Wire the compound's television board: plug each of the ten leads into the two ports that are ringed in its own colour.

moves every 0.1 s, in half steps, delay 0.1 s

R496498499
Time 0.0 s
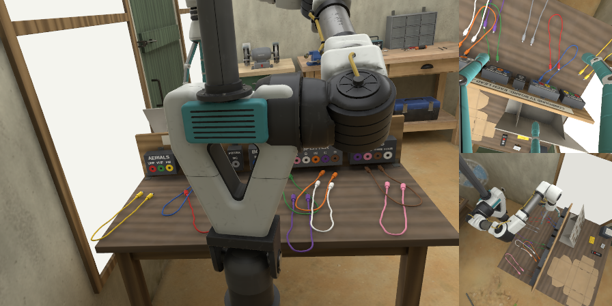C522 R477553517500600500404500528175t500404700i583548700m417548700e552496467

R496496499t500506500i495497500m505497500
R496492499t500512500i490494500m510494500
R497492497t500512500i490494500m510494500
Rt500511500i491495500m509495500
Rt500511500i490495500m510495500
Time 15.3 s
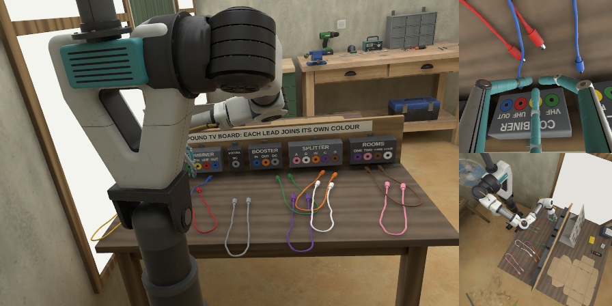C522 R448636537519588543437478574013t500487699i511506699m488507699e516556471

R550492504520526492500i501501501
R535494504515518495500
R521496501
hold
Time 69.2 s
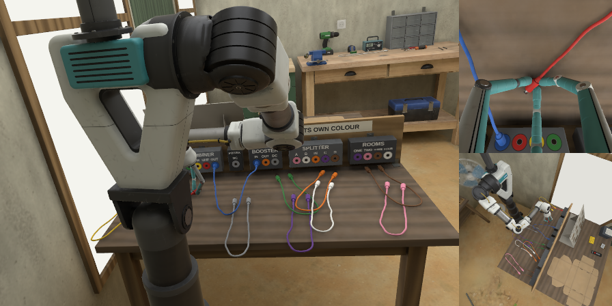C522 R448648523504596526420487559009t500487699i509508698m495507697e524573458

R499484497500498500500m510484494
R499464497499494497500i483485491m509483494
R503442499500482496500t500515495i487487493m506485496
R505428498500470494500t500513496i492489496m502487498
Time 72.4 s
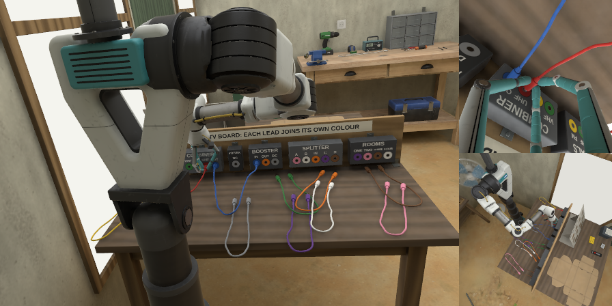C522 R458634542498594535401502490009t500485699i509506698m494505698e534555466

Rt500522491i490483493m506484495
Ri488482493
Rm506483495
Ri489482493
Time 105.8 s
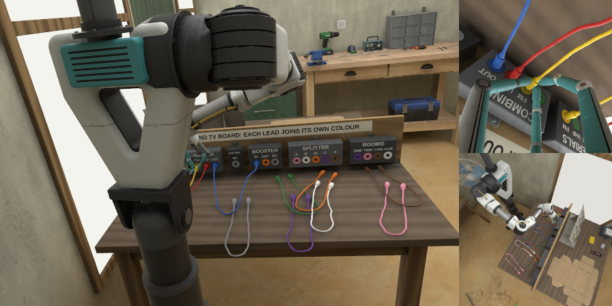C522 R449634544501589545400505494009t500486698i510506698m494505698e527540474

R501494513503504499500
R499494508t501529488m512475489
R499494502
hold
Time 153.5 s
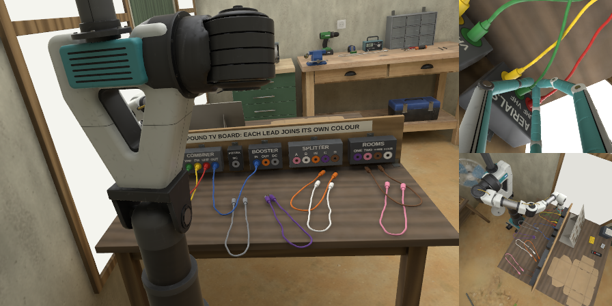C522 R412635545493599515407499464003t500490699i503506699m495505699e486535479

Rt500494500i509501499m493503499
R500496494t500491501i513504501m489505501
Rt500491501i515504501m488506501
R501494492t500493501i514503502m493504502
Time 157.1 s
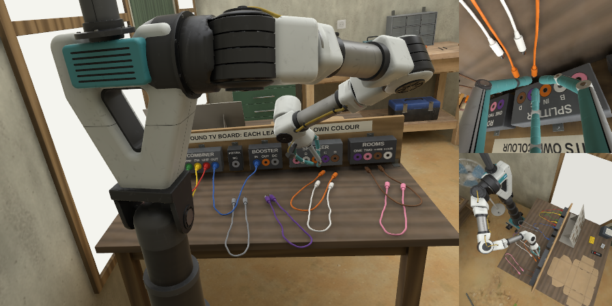C522 R562634527539582542464472589015t500486699i513507699m488507699e582534430

hold
hold
hold
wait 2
R496496499
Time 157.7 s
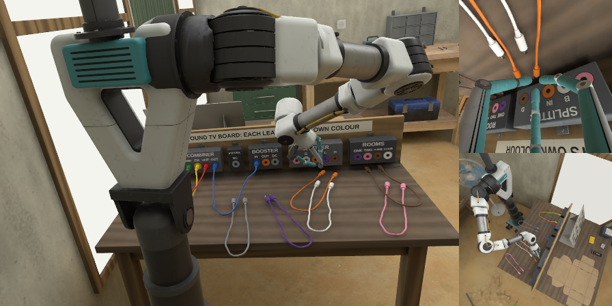C522 R563635527540582542466471589015t500486699i513507699m488507699e582535431

R494496498
hold
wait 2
R498512499
R498530499
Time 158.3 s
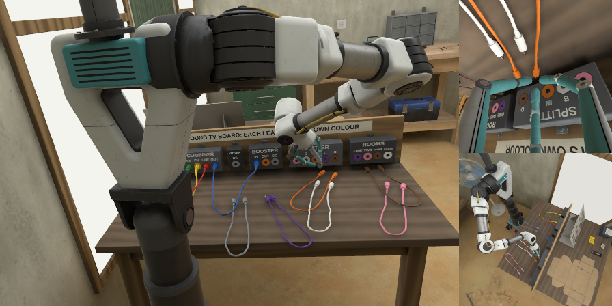C522 R563634527540582542466471589015t500486699i513507699m488507699e582535431

R498550499e488524508
R498562499e485528512
R498558499
R499546497t500502500i498499500m502499500
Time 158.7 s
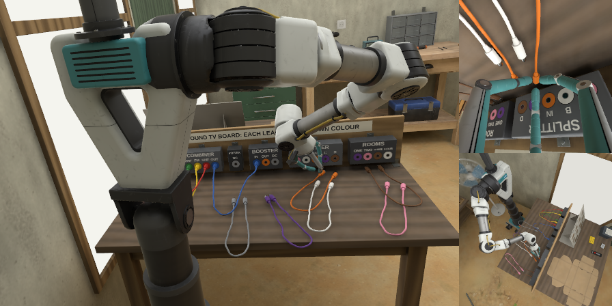C522 R563642527540582541466471589015t500486699i513507699m488507699e580539432

R496528499t500504500i496498500m504498500
R498514499t500505500i496498500
R498506499t500504500i496498500m504498500
R498502499t500504500i496498500m504498500
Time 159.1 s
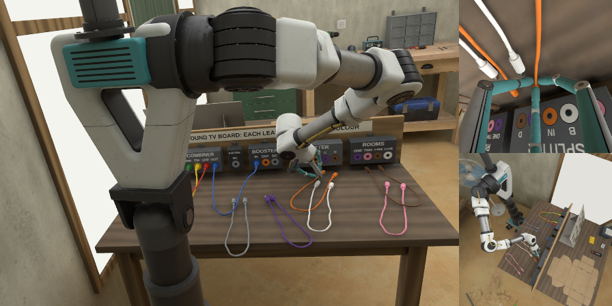C522 R563647527540582542466471589008t500490699i509505699m491506699e579541433

R497502497t500504500i496498500m504498500
R494502493t500505500i495497500m504498500
R485500484t500505500i495497500m504497500
R474498471t500506500i494496499m504497500
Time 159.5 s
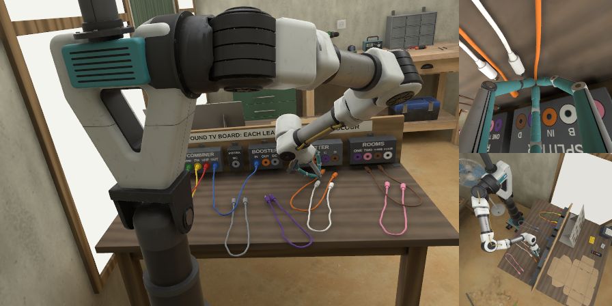C522 R562647527540582542466471589003t500493700i507504700m492505700e579541433

R458498457t500507500i493495499m504497500
R449498447t500507499i493494498m505497500
R452498450m506496499
R460500458t500500498i498496497m502498499e503504492
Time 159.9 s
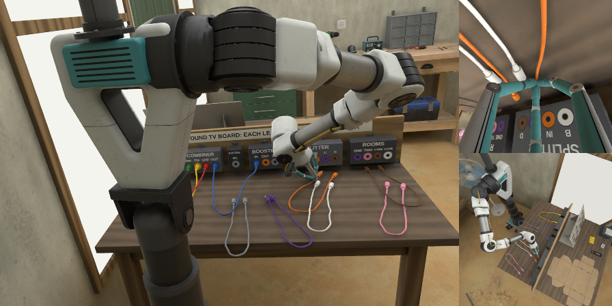C522 R557647521540582542466471589000t500496702i505506702m495504701e579543431

R474498473t500494497i503498496m497501498
Rt500487497i508501496m492504499
R492496493t500481498i515505497m488507500
R495494496t500485500i516508499m488507500
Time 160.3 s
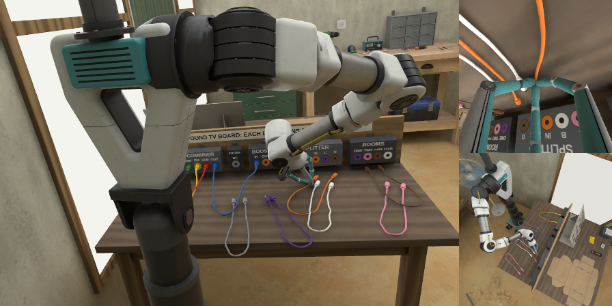C522 R553647517540582542466471589011t500487698i510505698m490506700e579543431

R499492497497494501500t500488501i508505501m493504500
R502490501492488504500i502503502
R505484504487476506500t500498501i498500501m504498499
R509480505483466506500t500506499i493496498m509494497
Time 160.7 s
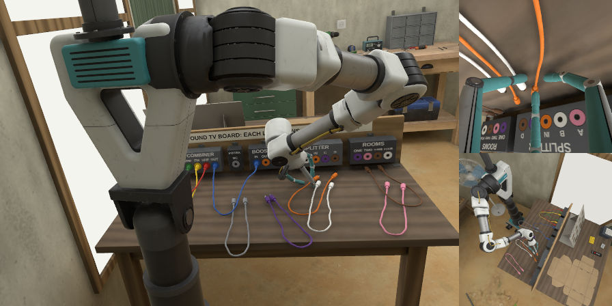C522 R553646517538583541463473589034t500474698i521512699m481511700e581541430

R512474509482458508500t500512498i488493496m514492495
R513476511479454509500t500510498m510494496
R515480516479454511500t500496502i505503503m492505503
R516486519479452511500t500493503m487508504e513444500
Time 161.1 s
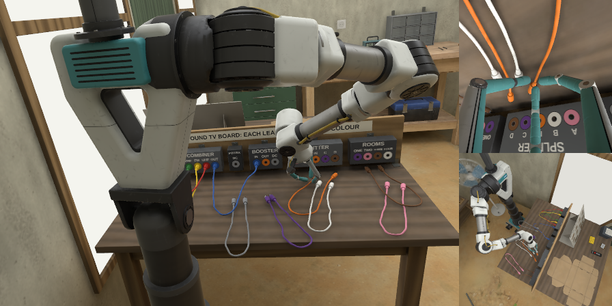C522 R554644518527588540448479583010t500485697i510506695m494504695e584535427

R518490521477454511500i509505503e504448512
R520492522478454509500m496502501e499448521
R516492521479458509500i501501500
R515492518482462508500
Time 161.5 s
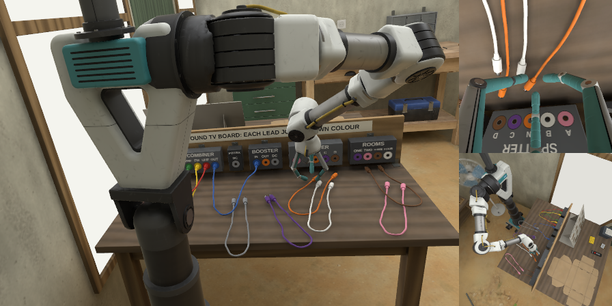C522 R556643521511594533428485567032t500478700i519511699m481511699e585526429

R512494515487470506500
R507494511490478505500e495492513
R502496505
hold
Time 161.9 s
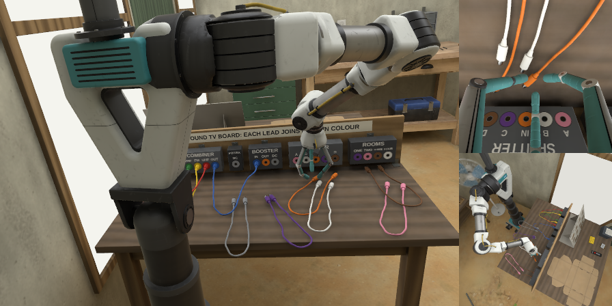C522 R558643523503596527419487557032t500478700i519511699m481511700e584523432

hold
hold
hold
hold
R499502502500506500500
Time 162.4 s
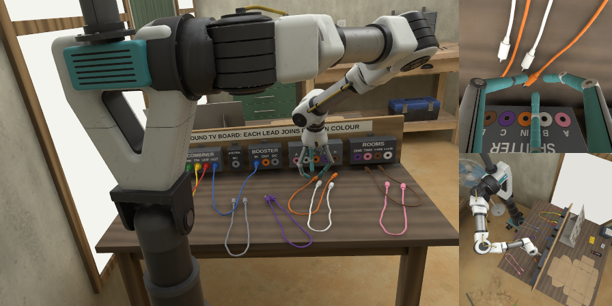C522 R558643523502597526418487555032t500478700i519511699m481511700e584523432

R499510502501512498500
R501520503
R500528500501508498500t500504500i498499500m503498500
R498524499t500506500i496498500m505497500
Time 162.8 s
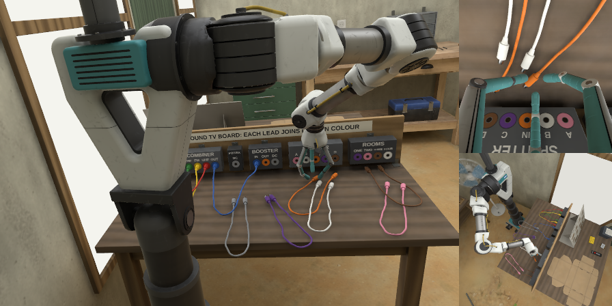C522 R559645524504597526420487559031t500478700i519511699m481511700e583525433

R496516499t500506500i496498500
R498508499t500506500i496498500m505497500
Rt500505500i496498500m505497500
Rt500501500i496497500m505497500
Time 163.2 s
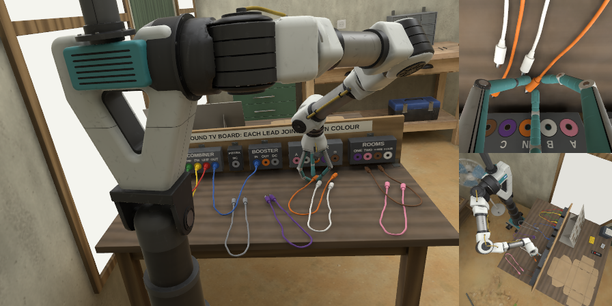C522 R559647524504596526421488560019t500485700i515509699m486508700e582526433

Rt500504499i497497499m505497498
Rt500511496i489492495m513491494
Rt500519493i481488491m521487490
Rt500521492i480487491m521485490
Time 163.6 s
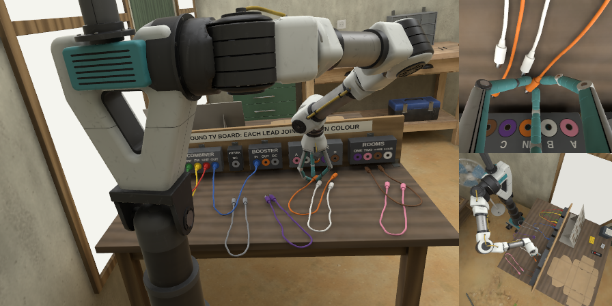C522 R559647524504596526421488560014t500486699i512508699m490508699e582526434

Ri483486492m515485492
R495500496t500519493m512484493
R495484490i484486492m511483493
R491464484500496500500
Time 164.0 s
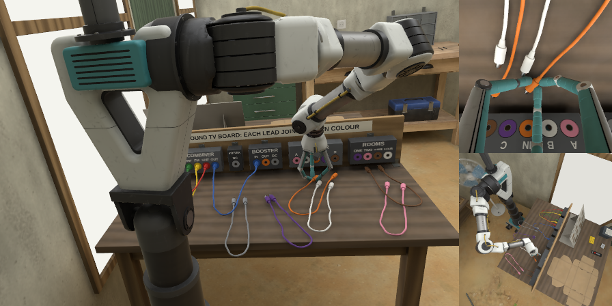C522 R559647524504596526421488560009t500487699i509507698m495507697e582526433

R478428479501484498500t500516494i489487494m507484495
R462398477500470496500t500514495i493489496m503486496e519446473
R444386479498460493500i494490496e517436478
R425390485499454491500t500517495m503487497e507436494
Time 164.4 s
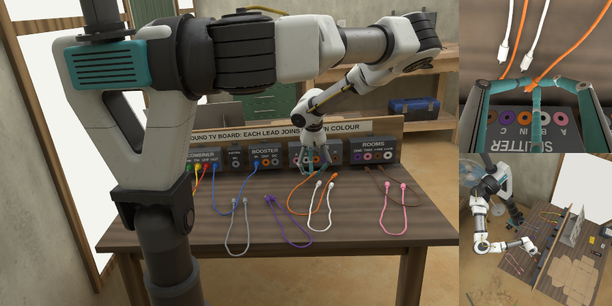C522 R556640522503596526417488555009t500486699i508507698m494506698e585522430

R401420495499450491500t500518494i495490497
R378448506499448491500
R361478517499448491500
R355498523500448489500
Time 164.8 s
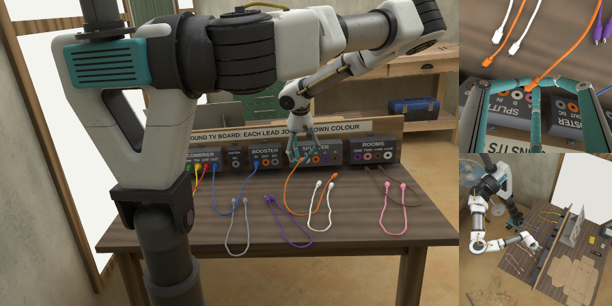C522 R540625521501596527404493528010t500485699i508507698m493505698e583514434

R368522528499450491500i496489497m503487497e442510587
R389542529499454491500
R419550530500464494500
R444548530500474496500
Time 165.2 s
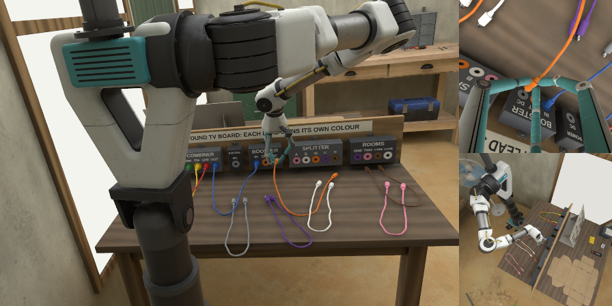C522 R523628525499597526400498505010t500485699i509506698m493505698e576515444

R469532531501484498500i497488497m503488497
R484518530
R494504523
hold
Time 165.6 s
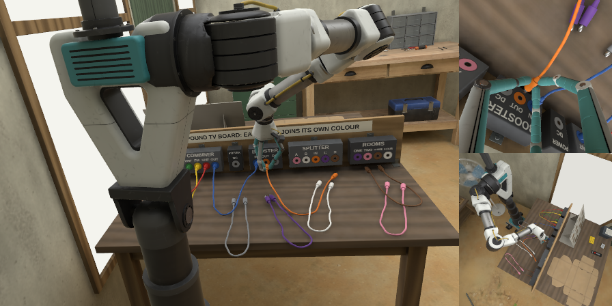C522 R516634530498597526400499494010t500485699i509506698m493505698e570518451

hold
hold
R498498499
R498498499501500498500
hold
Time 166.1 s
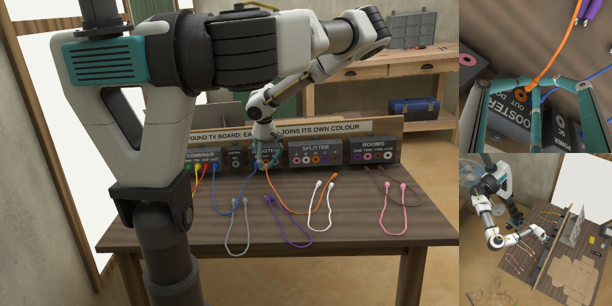C522 R516634531498597526400499493010t500485699i509506698m493505698e569519452

hold
R497498501503502499500
R496500505504502500500
R496500511506502500500
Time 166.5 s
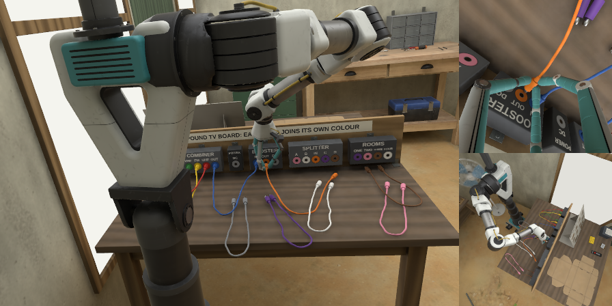C522 R516634532498596527400500494010t500485699i509506698m493505698e569519452

R496500516504502500500
R497498518504502500500m501488498
R498498516507502498500
R498498510513500499500
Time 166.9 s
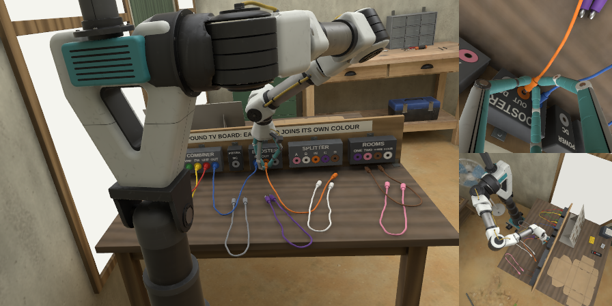C522 R516635535499596529400500495010t500485699i509506698m493505698e569520453

R499496504522500498500
R499496502527500497500t500519493i495488496m502487497
R499494502529500496500t500521492i492486495m504485496
R497494503527500497500t500523491i490485494m506483494
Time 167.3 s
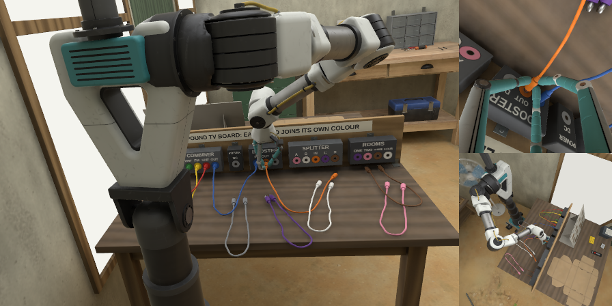C522 R516635536500592538400502495010t500485699i510506698m494506698e571523450

R497492503522500498500i488485493m507482494
Rm506482494
hold
hold
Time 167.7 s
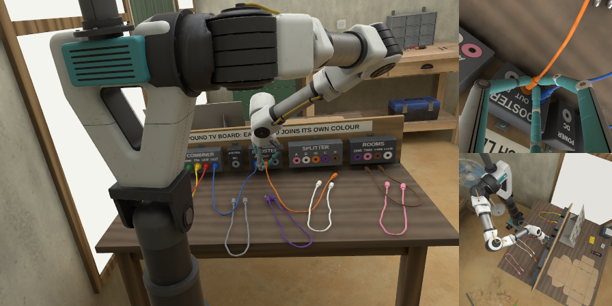C522 R516634536501588548400504495010t500485699i510505698m494505698e573528446

hold
hold
R499496502t500517494i491489495m504487496e502494501
R498498499t500506498i497496499m501496499
Rt500499500i501500500m499500500
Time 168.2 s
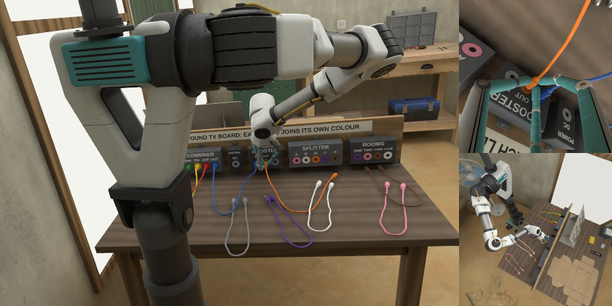C522 R516634536501588548400504495010t500486699i510506698m494505698e573528446

R498498499t500499500i501500500m499501500
R499498497494496498500t500498500i502500500m498501500
R500498496489490496500t500498500i502500500m497502500
R500498494479482492500t500496500i503501500m496502500e488468521
